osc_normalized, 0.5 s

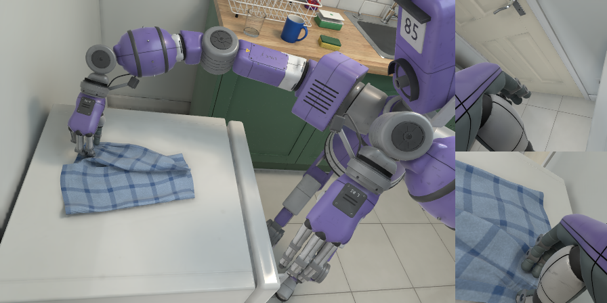R 551 -576 866, 0 -1 -100, 89 45 -1, 24, tips 15 27 124, 24 66 126, 6 66 125, -10 40 66. L 531 -34 1069, 0 0 -100, -100 0 0, 96, tips 15 12 123, 21 -106 124, 4 -106 125, -13 -107 122. Camera 872 -68 1510, -64 -29 -71, -59 77 23

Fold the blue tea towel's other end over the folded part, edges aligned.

[-0.037, -0.018, -0.003, 0.000, 0.000, 0.000, 0.00, -0.002, -0.052, -0.002, 0.000, 0.043, -0.003, 0.000, 0.030, -0.003, 0.000, 0.000, 0.000, 0.000, 0.000, 0.000, 0.000, 0.000, 0.000, -1.00, 0.000, 0.000, 0.000, 0.000, 0.000, 0.000, 0.000, 0.000, 0.000, 0.000, 0.000, 0.000]
